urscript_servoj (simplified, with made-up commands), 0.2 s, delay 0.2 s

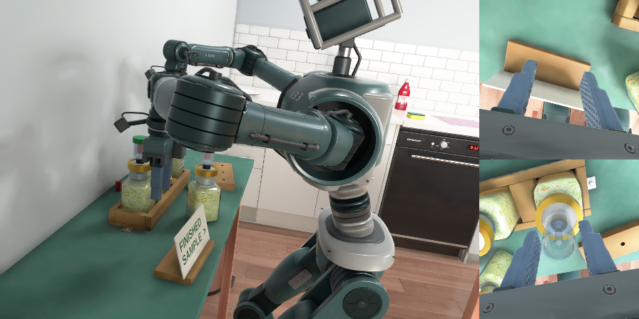R joints 109 42 -99 97 -76 92 -125, 471 -188 203, 0 0 -100, -1 -100 0, 41. L joints 111 53 -105 122 -79 85 -113, 374 198 153, 0 0 -100, -1 -100 0, 47. Torso joints 363. Base. Camera 145 936 485, 9 -95 -31, -98 -13 11
right: servoj([1.9034, 0.7311, -1.7249, 1.7000, -1.3180, 1.6102, -2.1801])
right: rq_move(160)
left: servoj([1.9326, 0.9268, -1.8353, 2.1362, -1.3732, 1.4851, -1.9775])
left: rq_move(147)
set_torso([0.363])
set_base([0.000, 0.000, 0.0000])

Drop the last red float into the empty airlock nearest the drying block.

right: servoj([1.9618, 0.6593, -1.6807, 1.5958, -1.2791, 1.6802, -2.1521])
right: rq_move(186)
left: servoj([1.9313, 0.9271, -1.8361, 2.1357, -1.3742, 1.4842, -1.9784])
